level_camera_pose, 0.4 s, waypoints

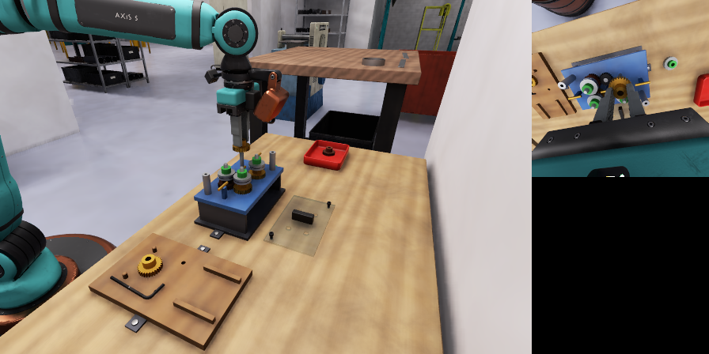R -58 246 618, 0 100 0, 42 0 91, 23. Camera 412, 0 49 87, 100 0 0
R485562404500600500542500591023

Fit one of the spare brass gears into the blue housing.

R485563404500600500542500591018
